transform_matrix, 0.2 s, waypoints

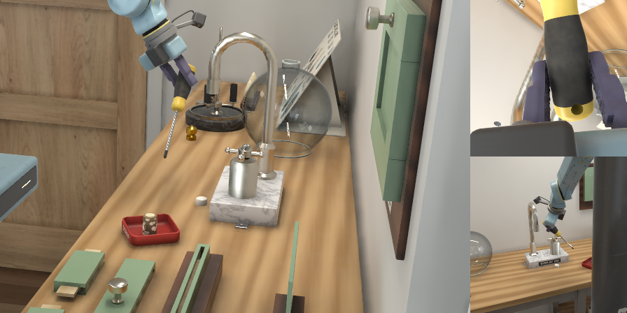R 550 72 1087, 58 7 -81, -69 58 -44, 32. Base. Camera 791 -1356 1415, -9 94 -32, 99 12 6
matrix: -0.442 -0.687 0.577 0.550 -0.813 0.579 0.066 0.072 -0.379 -0.440 -0.814 1.087; gripper: 0.032
base: 0.000 0.000 0.000

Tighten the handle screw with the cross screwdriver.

matrix: -0.470 -0.616 0.632 0.575 -0.713 0.687 0.140 0.058 -0.520 -0.385 -0.762 1.111; gripper: 0.000
